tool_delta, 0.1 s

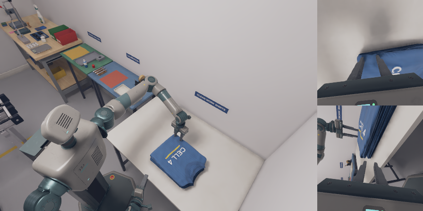R -84 1187 415, 23 39 89, -9 92 -38, 28. L 158 1189 738, 0 100 0, 71 0 -70, 46. Base. Camera 1276, 0 74 67, 100 0 0

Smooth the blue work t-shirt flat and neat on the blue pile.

R500500500 L499500507500500500500 B500500500
